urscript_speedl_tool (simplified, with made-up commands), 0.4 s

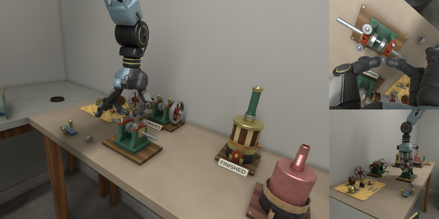R -102 277 632, 0 100 0, -99 0 11, 12, tips 0 -21 158, 30 108 169, 0 14 160, -30 109 169. Base. Camera 1253, 3 36 93, 100 -9 0

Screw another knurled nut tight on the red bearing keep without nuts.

speedl(in_tool([-0.005, -0.001, 0.000, -0.01, 0.00, 2.00]), a=5)
rq_move(255)
set_thumb([0.000, 0.000, 0.000])
set_index([0.000, -0.021, 0.011])
set_middle([0.000, 0.000, 0.000])
set_ring([0.000, -0.021, 0.014])
set_base([0.000, 0.000, 0.000])
